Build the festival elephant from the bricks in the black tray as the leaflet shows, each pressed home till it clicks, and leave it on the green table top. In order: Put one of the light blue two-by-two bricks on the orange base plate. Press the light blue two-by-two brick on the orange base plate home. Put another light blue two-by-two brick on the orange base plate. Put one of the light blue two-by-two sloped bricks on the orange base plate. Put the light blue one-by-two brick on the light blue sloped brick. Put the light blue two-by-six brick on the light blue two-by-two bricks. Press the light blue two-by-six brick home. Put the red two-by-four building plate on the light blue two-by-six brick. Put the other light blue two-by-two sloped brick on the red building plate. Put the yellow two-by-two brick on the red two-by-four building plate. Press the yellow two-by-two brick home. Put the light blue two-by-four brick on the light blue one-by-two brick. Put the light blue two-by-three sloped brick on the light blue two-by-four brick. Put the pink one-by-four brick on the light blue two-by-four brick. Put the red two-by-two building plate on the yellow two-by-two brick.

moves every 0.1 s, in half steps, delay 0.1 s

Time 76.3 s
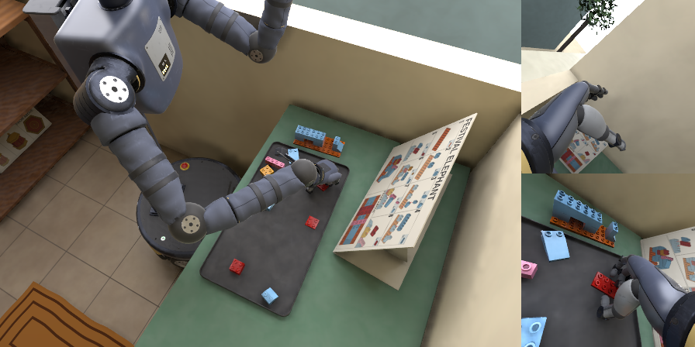C559 R533748392500600500573500568026t516518607i517575608m506544574r490540566l479539560e448692335 L546607428516501401401495484096t515512623i521394624m504394625r487393622l472396602e491683474

Ri500495500
Ri500495500
Ri500495500
Rt499498500i500495500
Rt499496500i500495500
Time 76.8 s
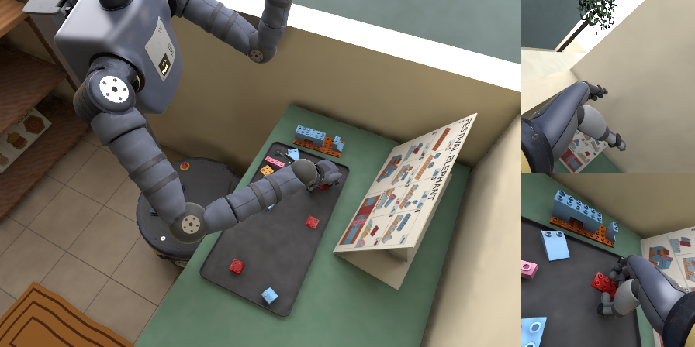C559 R533748392500600500573500568017t517523607i517567608m506544574r490540566l479539560e448692335 L546607428516501401401495484096t515512623i521394624m504394625r487393622l472396602e491683474

Rt500500499i500499499
Rt501506498i501497498m500500499r500500499l500500499
Rm500500497r500500498l500500498
R500492500t500505499r500500497l500500497
R500480500i501494498m500500497r500500497
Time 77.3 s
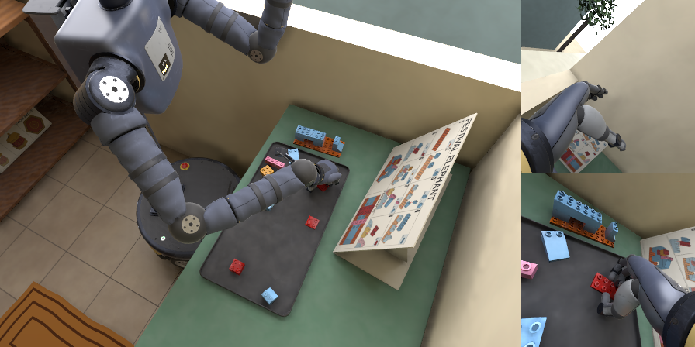C559 R533748392500600500573500568016t518524607i518566608m506544572r490540564l478539558e448692335 L546607428516501401401495484096t515512623i521394624m504394625r487393622l472396602e491683474

R500466506501506501500t499504498i501493497m500500497r500500497l501501498
R498458514501516501500i501492497m500500497l501501498
R497460524499524501500t500505498m500500497r500501498l501501498
R496466531499532501500
R495474538500536500500t499506497i501490496m500500497r500501498l500500498
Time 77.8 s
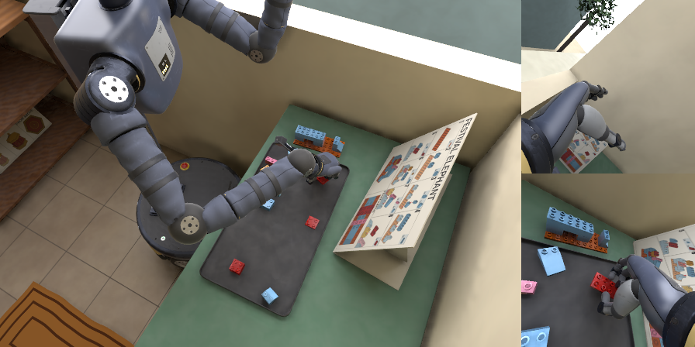C559 R533739395499600500581500558016t517524607i518566608m506544568r490541561l479540555e449691335 L546607428516501401401495484096t515512623i521394624m504394625r487393622l472396602e491683474

R493480543500536500500
R495482544500536500500t500508496i502489495m500500497r500501497l500500498
R496484545500536500500
R496488545500536500500
R493490546500536500500m500501499r499501498l500501499
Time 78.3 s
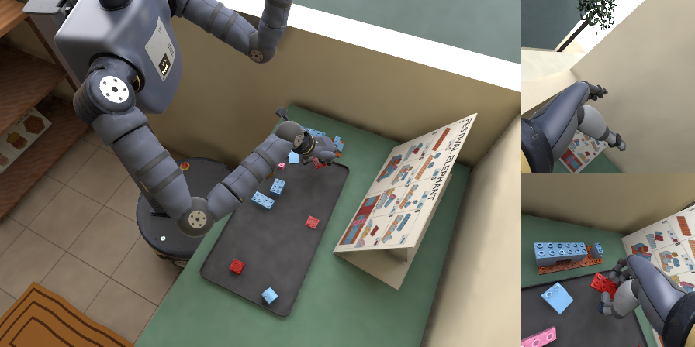C559 R531734407500600501596500528016t518524607i518566608m506544564r490542558l479541553e452697344 L546607428516501401401495484096t515512623i521394624m504394625r487393622l472396602e491683474

R493492546499536499500
R495492547497536500500e525516553
R495494547499536501500
R495496547500536500500
R495498547500536500500
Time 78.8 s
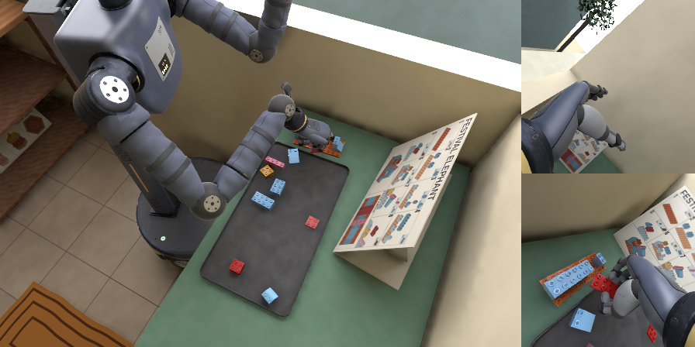C559 R530732419500600500600500494016t518524607i518566608m506545563r490543556l478542552e458702358 L546607428516501401401495484096t515512623i521394624m504394625r487393622l472396602e491683474

R493500546500536500500
R493502546500534500500
R495506544497530500500
R494510536497522500500
R497518524500514500500
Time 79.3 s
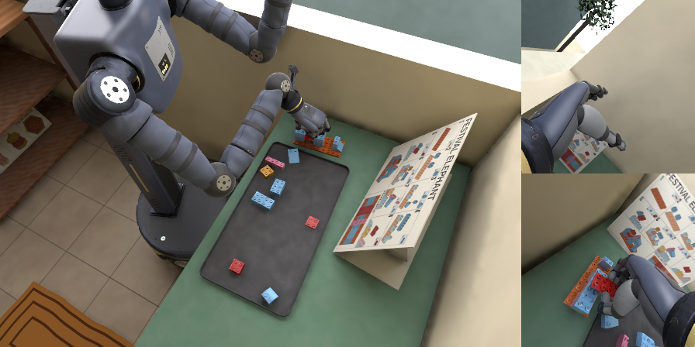C559 R528732431500600500594500465016t518524607i518566608m506545563r490543556l478542552e461705375 L546607428516501401401495484096t515512623i521394624m504394625r487393622l472396602e491683474

R498518511
hold
R500502500t499508496m500500499l500500499
hold
hold
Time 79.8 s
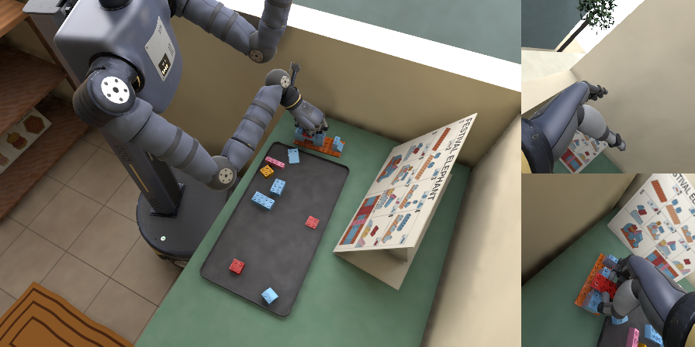C559 R528735433500600500592500461016t517525607i518566608m506545563r490543556l478542551e461706377 L546607428516501401401495484096t515512623i521394624m504394625r487393622l472396602e491683474

R503502497504500498500
R504504496508500497500
R503506497507500498500
R501506499504500501500
R500508500
